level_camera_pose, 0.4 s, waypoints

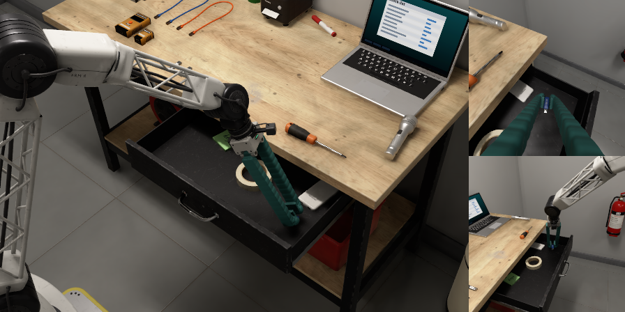R 91 1328 1062, 40 90 -15, -34 0 -94, 16. Camera 1383, -4 72 70, 100 5 0
R523832516540590485466500406016

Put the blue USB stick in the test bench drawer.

R522838515540590485466500406032
